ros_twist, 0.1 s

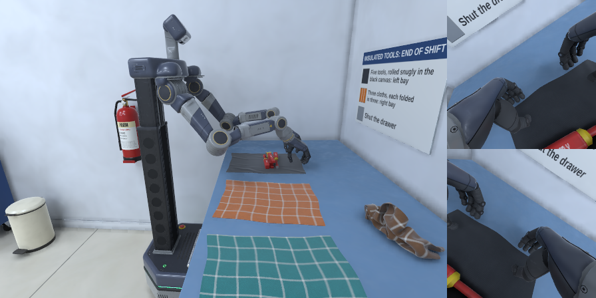R 646 -81 863, -2 19 -98, 100 10 0, 40, tips 15 19 125, 21 74 125, 4 75 125, -12 75 121, -28 77 109. L 649 78 863, -3 -19 -98, -99 11 1, 39, tips 15 -20 124, 21 -74 125, 4 -74 125, -12 -75 121, -28 -77 109. Base. Camera 420 -1226 1282, -12 95 -30, 99 11 -4

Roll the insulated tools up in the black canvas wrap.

right_twist: {linear: {x: -0.007, y: -0.012, z: -0.017}, angular: {x: 0.00, y: 0.01, z: 0.09}}
right_gripper: {position: 0.040}
right_thumb: {thumb_x: 0.000, thumb_y: 0.000, thumb_z: 0.000}
right_index: {index_x: 0.000, index_y: 0.000, index_z: 0.000}
right_middle: {middle_x: 0.000, middle_y: 0.000, middle_z: 0.000}
right_ring: {ring_x: 0.000, ring_y: 0.000, ring_z: 0.000}
right_little: {little_x: 0.000, little_y: 0.000, little_z: 0.000}
left_twist: {linear: {x: -0.010, y: 0.005, z: -0.018}, angular: {x: 0.01, y: -0.07, z: 0.00}}
left_gripper: {position: 0.040}
left_thumb: {thumb_x: 0.000, thumb_y: 0.000, thumb_z: 0.000}
left_index: {index_x: 0.000, index_y: 0.000, index_z: 0.000}
left_middle: {middle_x: 0.000, middle_y: 0.000, middle_z: 0.000}
left_ring: {ring_x: 0.000, ring_y: 0.000, ring_z: 0.000}
left_little: {little_x: 0.000, little_y: 0.000, little_z: 0.000}
cmd_vel: {linear: {x: 0.000, y: 0.000}, angular: {z: 0.00}}
